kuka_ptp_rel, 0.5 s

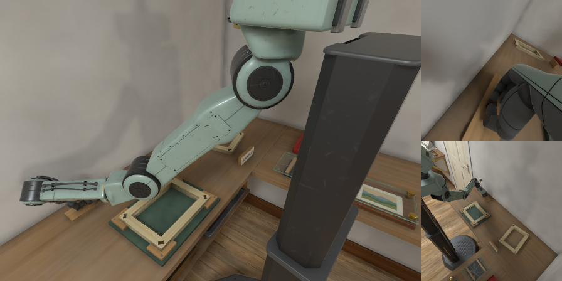R joints -42 39 47 -40 -99 123, 629 289 11, 19 -3 -98, 19 -98 7, 0, tips 22 42 128, 25 67 130, 8 52 87, -13 48 77. Torso joints 728. Base. Camera -166 414 720, 57 -62 -54, -73 -68 1

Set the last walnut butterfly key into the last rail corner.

PTP_REL {A1 -0.28, A2 -1.79, A3 8.21, A4 -0.78, A5 -5.06, A6 -4.02}
SET_thumb({thumb_x 0.9, thumb_y 1.5, thumb_z -0.4})
SET_index({index_x -0.1, index_y -0.9, index_z 0.1})
SET_middle({middle_x 0.1, middle_y 0.5, middle_z -5.0})
SET_ring({ring_x 0.0, ring_y 0.6, ring_z -3.9})
